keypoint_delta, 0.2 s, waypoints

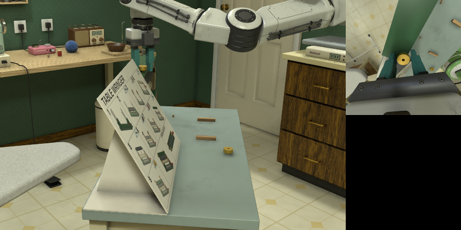R -89 292 1314, 0 100 0, 86 0 51, 37. Base. Camera 517, 1 32 95, 100 -2 0

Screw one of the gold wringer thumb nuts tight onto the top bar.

R499500499502500500500500503 B500500500
